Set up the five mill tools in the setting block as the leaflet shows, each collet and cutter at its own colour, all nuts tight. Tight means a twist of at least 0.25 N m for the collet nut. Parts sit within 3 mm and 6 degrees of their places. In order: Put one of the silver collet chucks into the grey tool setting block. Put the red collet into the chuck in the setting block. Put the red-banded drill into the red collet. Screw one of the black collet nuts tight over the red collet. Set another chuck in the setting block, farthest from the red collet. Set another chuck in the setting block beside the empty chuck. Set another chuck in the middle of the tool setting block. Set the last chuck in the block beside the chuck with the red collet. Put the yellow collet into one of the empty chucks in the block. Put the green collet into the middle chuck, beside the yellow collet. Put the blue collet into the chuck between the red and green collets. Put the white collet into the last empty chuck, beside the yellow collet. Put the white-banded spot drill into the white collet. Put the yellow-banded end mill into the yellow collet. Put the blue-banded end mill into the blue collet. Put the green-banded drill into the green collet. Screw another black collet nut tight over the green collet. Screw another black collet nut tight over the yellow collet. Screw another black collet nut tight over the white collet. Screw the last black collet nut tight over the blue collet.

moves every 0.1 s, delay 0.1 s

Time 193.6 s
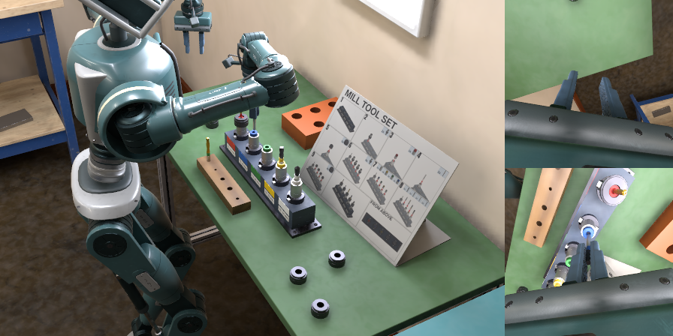C538 R506749636500600500534500594007e518681563 L459747726500600500400500509034e386709731

R498508499
R499507500
R500504500
hold
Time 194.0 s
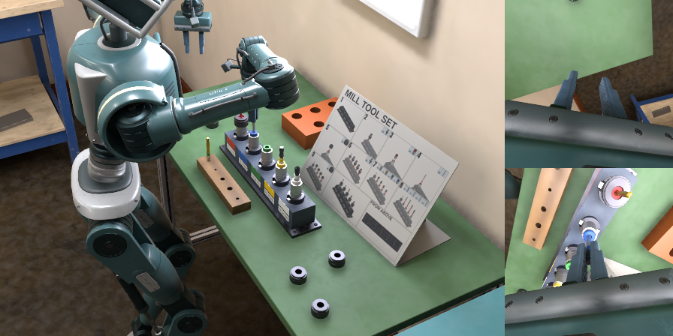C538 R505752635500600500534500594007e518683564 L459747726500600500400500509034e386709731

hold
hold
R500506500
R500512500
R500514500
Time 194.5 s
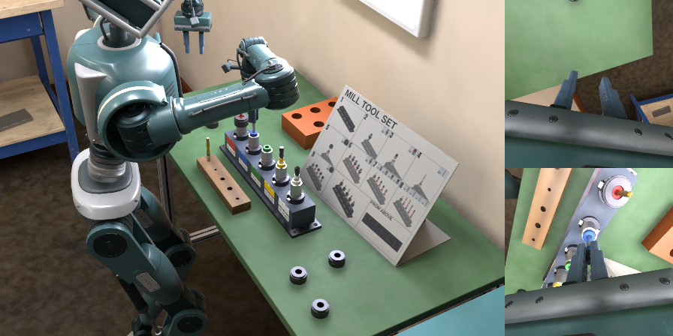C538 R505753635500600500534500594007e518683564 L459747726500600500400500509034e386709731

R500514500
R500513500
R500512500
R500508500
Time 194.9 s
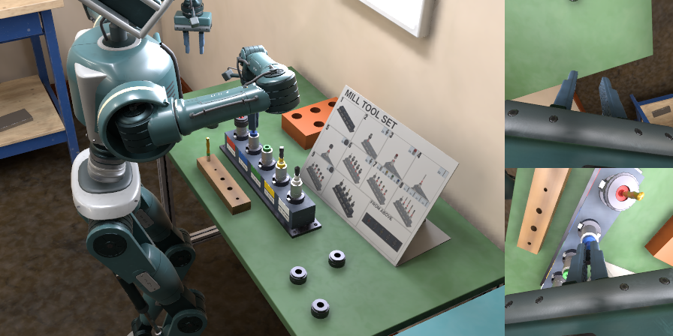C538 R505760635500600500534500594007e519687564 L459747726500600500400500509034e386709731

hold
hold
R500502500
R500500500500500500513
hold
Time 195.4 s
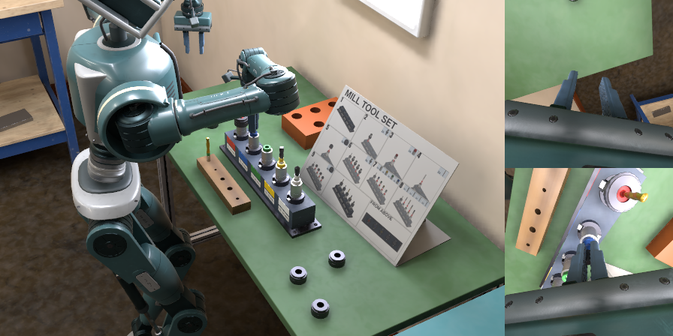C538 R505761636500600500534500594007e519687565 L459747726500600500400500509034e386709731

hold
hold
R500498499
R500492500
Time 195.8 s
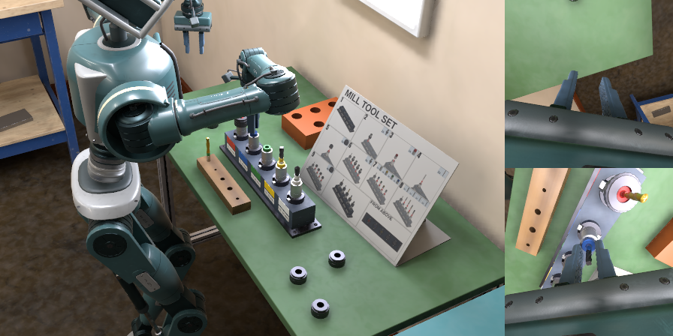C538 R505761636500600500534500594020e519687565 L459747726500600500400500509034e386709731

R500485500e498489499
R500478500e498486496
R498475500500500500508e497485498
R483480501
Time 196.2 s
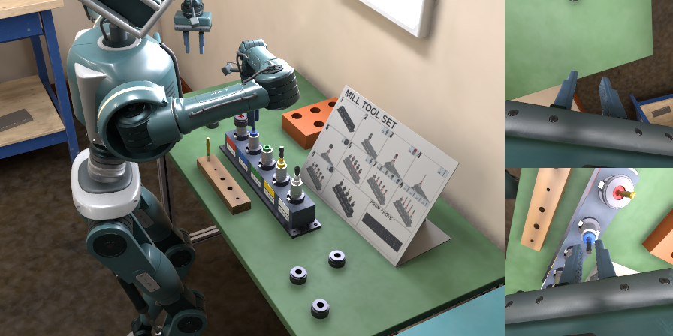C538 R505753635500600500534500594020e518683564 L459747726500600500400500509034e386709731

R466488502
R455502503
R450515503
R451524502500500501500
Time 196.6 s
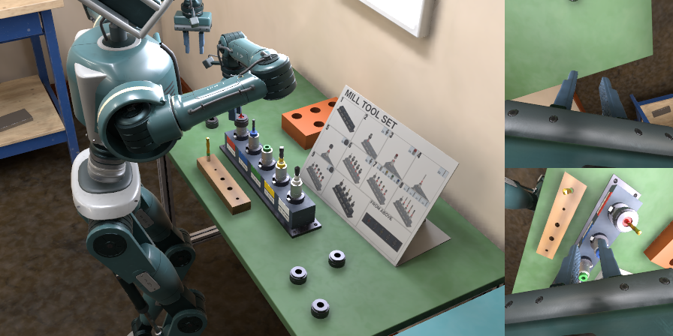C538 R490751636500600500534500594028e517679567 L459747726500600500400500509034e386709731

R457527501
R470525501
R483521501
R493513500
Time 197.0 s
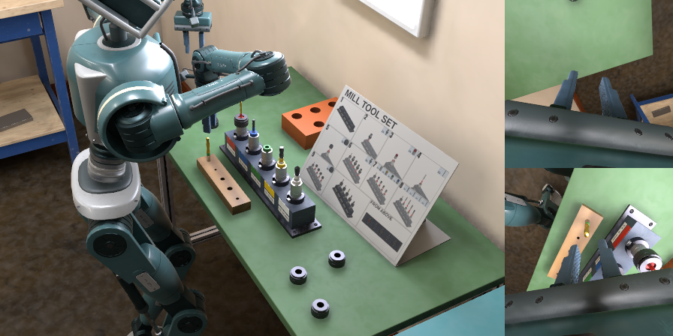C538 R474762637500600500534501594028e514683578 L459747726500600500400500509034e386709731

hold
hold
hold
R500508500
R499517500
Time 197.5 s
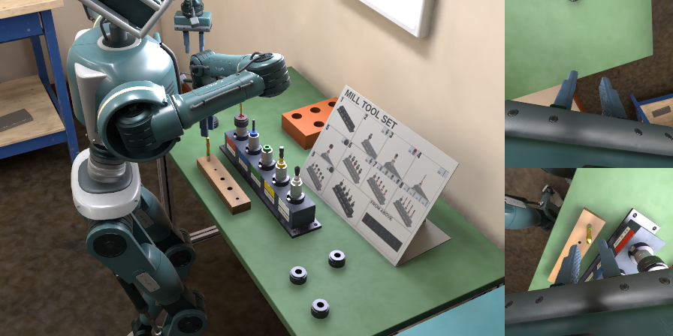C538 R473764637500600500534501594028e514685579 L459747726500600500400500509034e386709731

R499522500
R499524501
R500524500
R500524500e498510507
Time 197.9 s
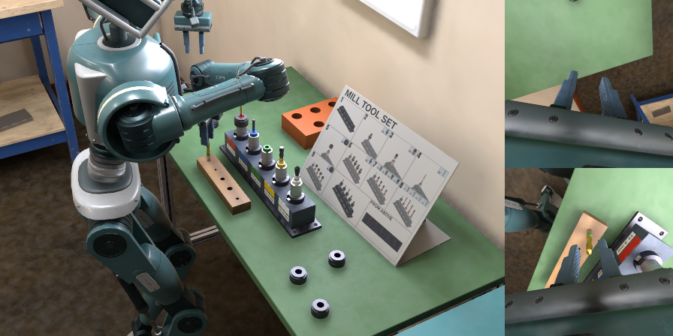C538 R472773637499600500534501594028e514690582 L459747726500600500400500509034e386709731

R500522500
R500518500
R501512500
R500506500
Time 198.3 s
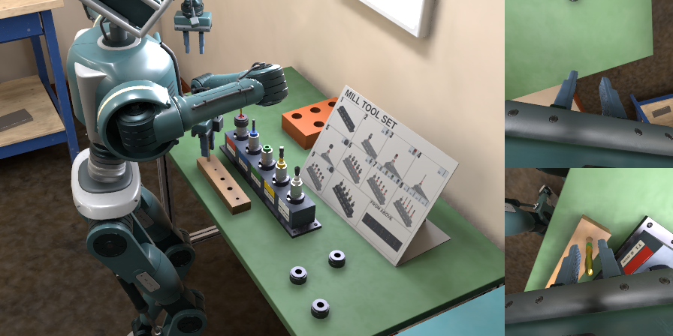C538 R472782637499600499534501594028e513694584 L459747726500600500400500509034e386709731

hold
hold
R500500500500500500472
hold
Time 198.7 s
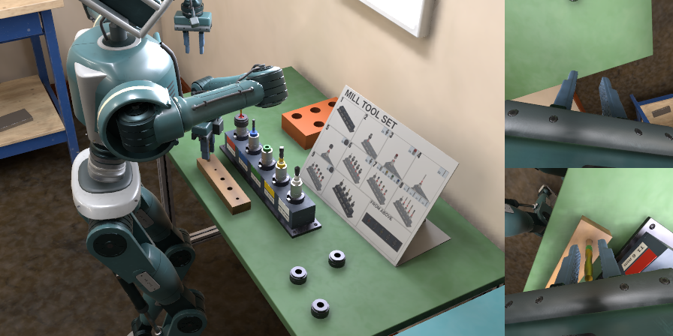C538 R472784637499600500534501594028e513695584 L459747726500600500400500509034e386709731

hold
hold
hold
hold
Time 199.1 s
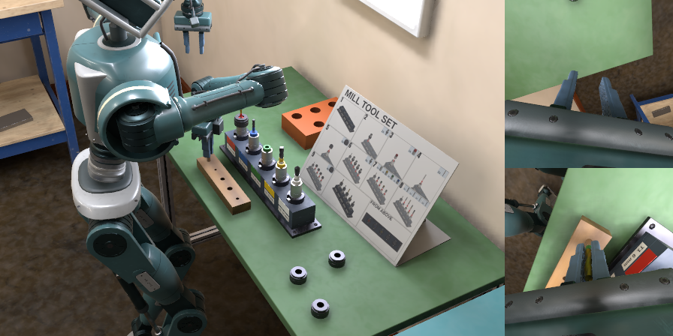C538 R473784637499600500534501594009e513695584 L459747726500600500400500509034e386709731

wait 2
R500494500
R500488500501500500500
R500483500
R502478499
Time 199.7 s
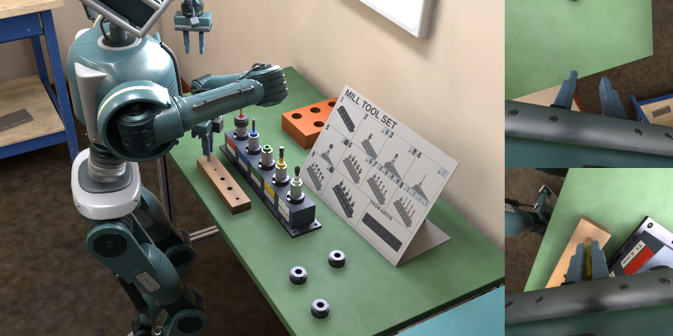C538 R472781637499600500534500594009e514694583 L459747726500600500400500509034e386709731

R510472495
R519468491
R529467487
R535469484
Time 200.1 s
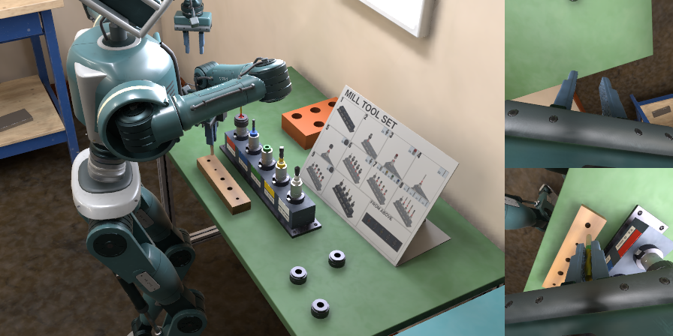C538 R477770635500600501534500594009e516687577 L459747726500600500400500509034e386709731

R538472482
R538474482499500499500
R540475482
R540477481
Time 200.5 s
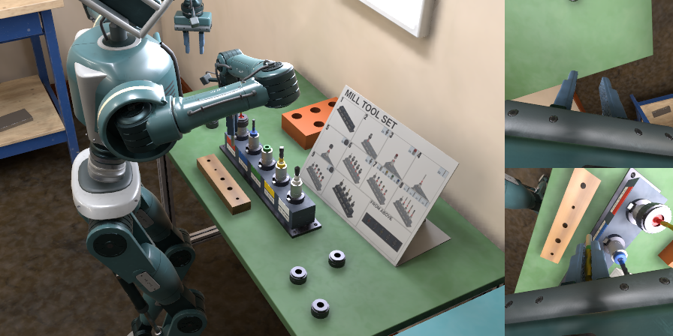C538 R493757627500600501534499594009e518680560 L459747726500600500400500509034e386709731

R540480481
R537485483
R529494487
R519503491
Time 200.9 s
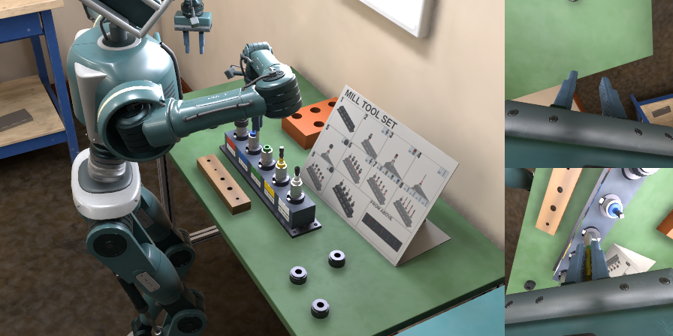C538 R510748619500600500534500594009e518678547 L459747726500600500400500509034e386709731

R509505496
hold
hold
hold
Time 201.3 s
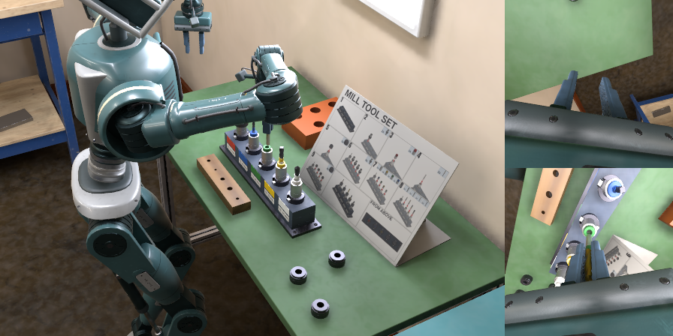C538 R515749617500600500534500594009e519679544 L459747726500600500400500509034e386709731

R498504501
R497507502
R498508501
R500507500e500500502
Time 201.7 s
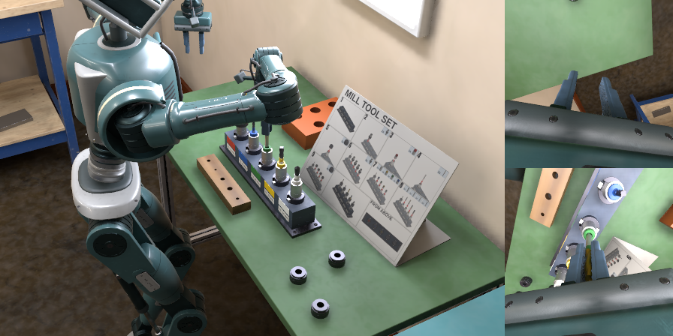C538 R514751618500600500534500594009e519680545 L459747726500600500400500509034e386709731

R500504500
hold
R500500500
hold
R500501500
R500506500
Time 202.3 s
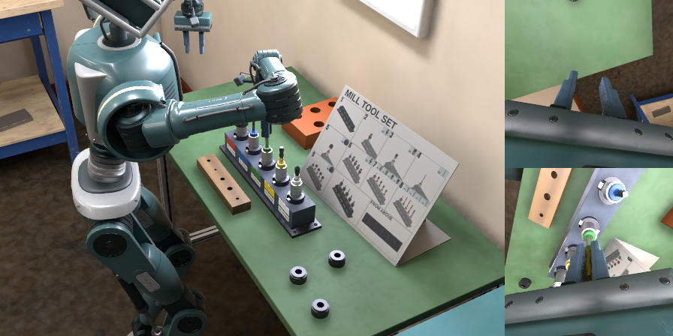C538 R514752618500600500534500594009e519680545 L459747726500600500400500509034e386709731

R500511500
R500514500
R500514500
R500514500
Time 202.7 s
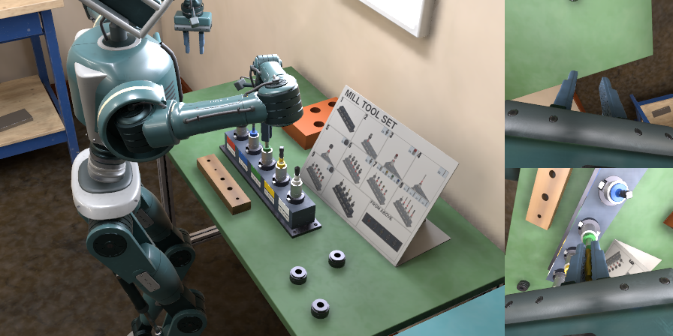C538 R514757618500600500534500594009e520682546 L459747726500600500400500509034e386709731

R499512500
R499507500
hold
hold
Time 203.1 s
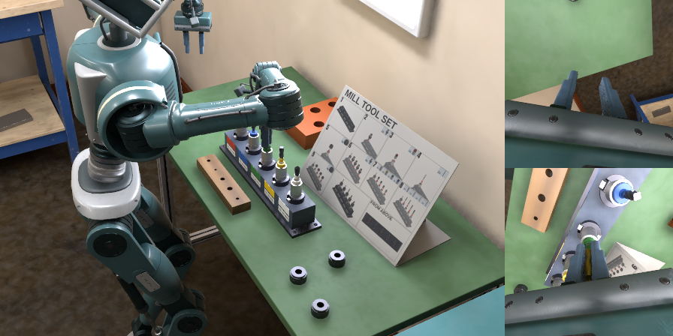C538 R514761618501600500535500594009e520685546 L459747726500600500400500509034e386709731

R500502500
R500501500500500500513
hold
R500500500
hold
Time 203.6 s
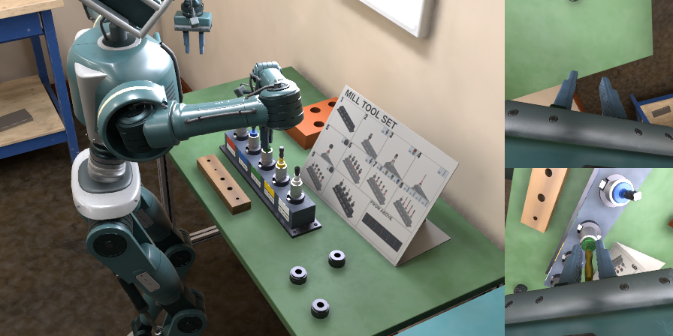C538 R514761618501600500535500594022e520685546 L459747726500600500400500509034e386709731

R500498500
R500493500
R500486500
R500478500
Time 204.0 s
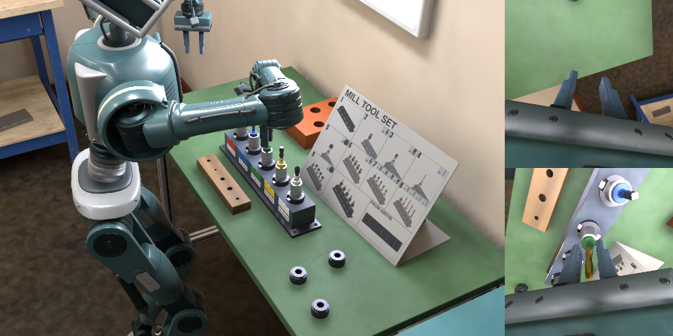C538 R514759618501600500535500594022e520684546 L459747726500600500400500509034e386709731

R500472500
R500470500
R502470498500499501536
R513476487499496501500e495489486
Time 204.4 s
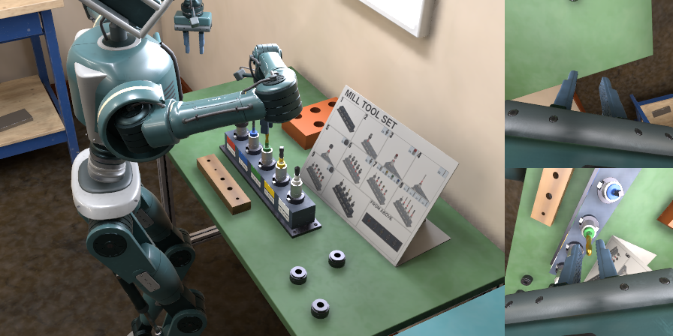C538 R514747618501600500534500594022e519679544 L459747726500600500400500509034e386709731

R525484476499492500500
R533495467500490500500
R536505463500489500500
R537511461500489500500
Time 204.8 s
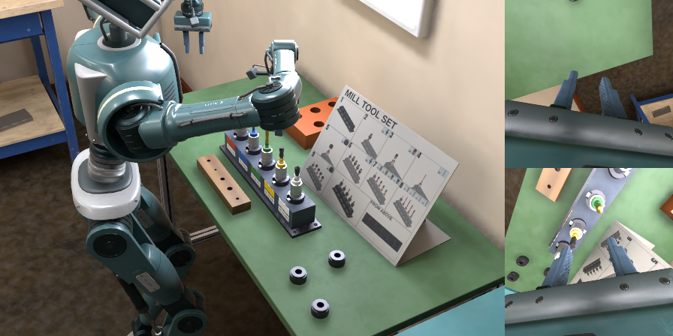C538 R525742606500600500523500597057e517677535 L459747726500600500400500509034e386709731

R537512460500489500500
R534513458500489500500e492510471
R530513456500488500500
R526513454499488500500
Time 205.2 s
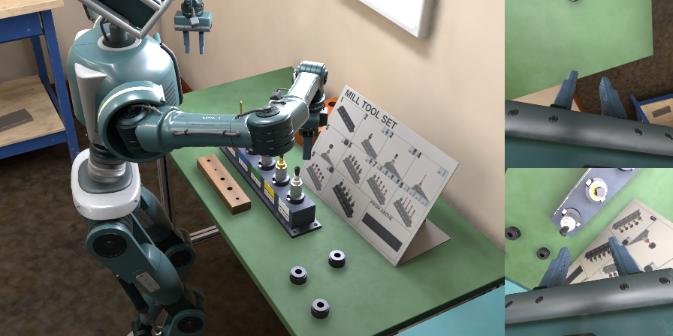C538 R541747589500600500506500600058e514683521 L459747726500600500400500509034e386709731

R523513452499489500500
R520513451500489500500
R516514450500489500500
R513517450500489500500e484509475
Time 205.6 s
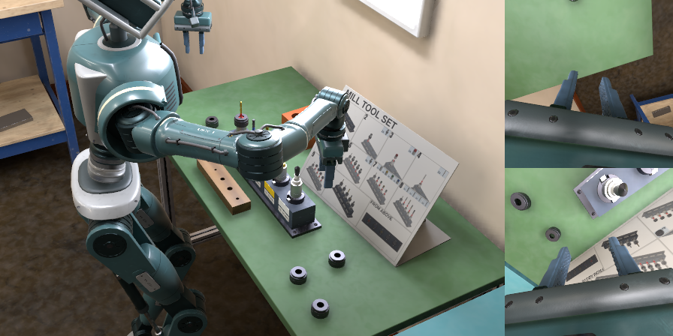C538 R550753568499600500489499599058e509688508 L459747726500600500400500509034e386709731

R512521451499489499500e484507478
R510530458499489499500
R508538465500489500500
R506545474500489500500
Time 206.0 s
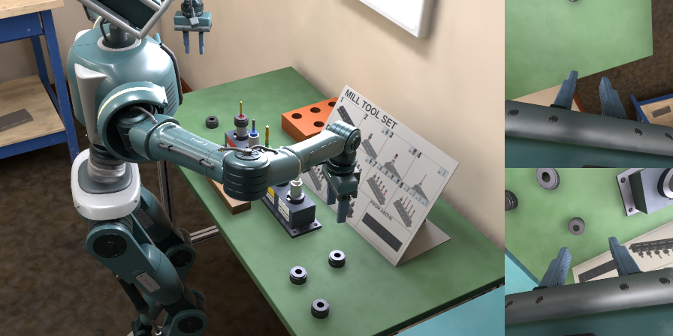C538 R555764548500600500472500596058e502693499 L459747726500600500400500509034e386710731

R504546484500490500500
R501538492500492500500
R500527497500494500500
R500513500500497499500
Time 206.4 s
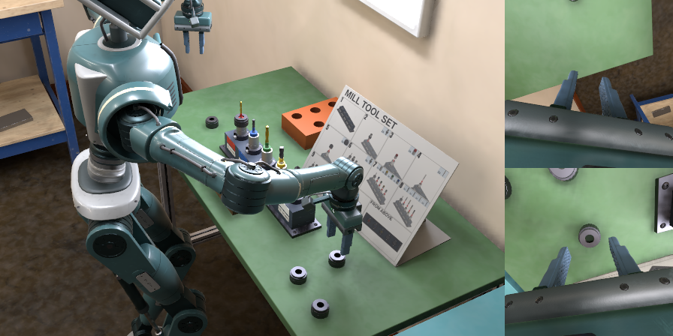C538 R556782541499600500459499591058e502700498 L459747726500600500400500509034e386710731

R500504500
hold
hold
R501509502
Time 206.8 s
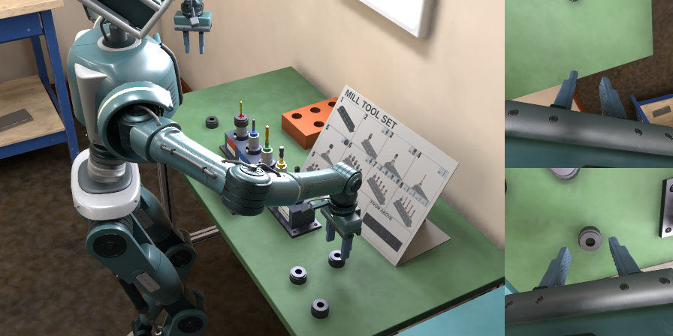C538 R556784541500600500458500591058e502702498 L459747726500600500400500509034e386710731

R502517503
R502520501
R501518500
R500513500
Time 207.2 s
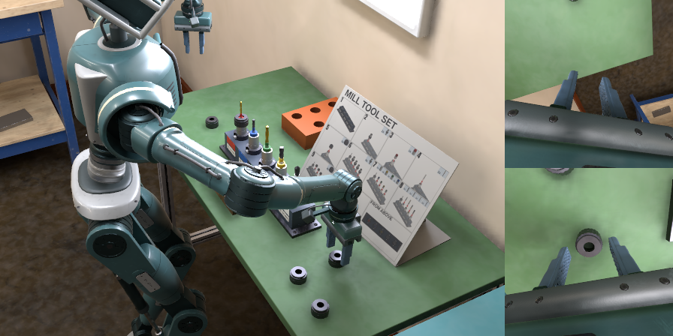C538 R557791542500600500458500591058e503704500 L459747726500600500400500509034e386710731

R500506500
R500502500
R500501500
R500500500500500500472
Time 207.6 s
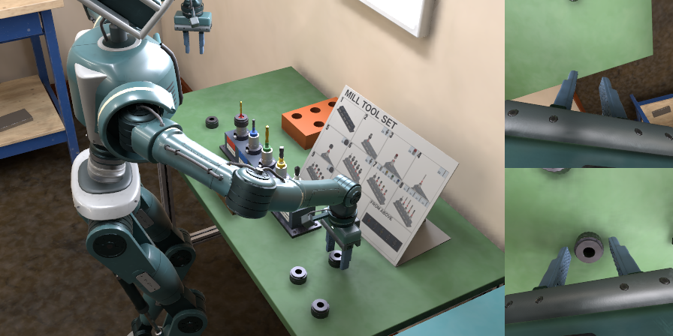C538 R557793542500600500458500591058e504706501 L459747726500600500400500509034e386710731

hold
hold
hold
hold
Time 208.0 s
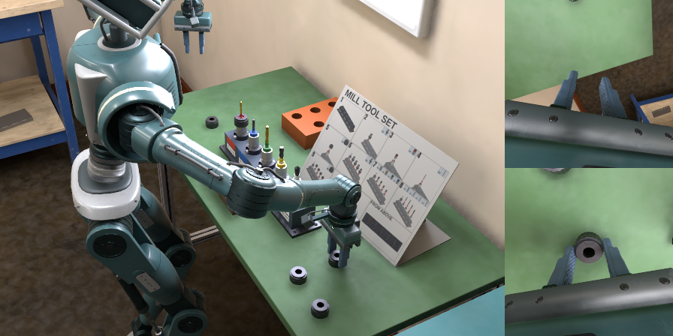C538 R557793542500600500458500591041e504706501 L459747726500600500400500509034e386710731

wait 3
R500497500
R500492502499499500500
R499480512500496500500e502489502
R497470524500493500500e504485504
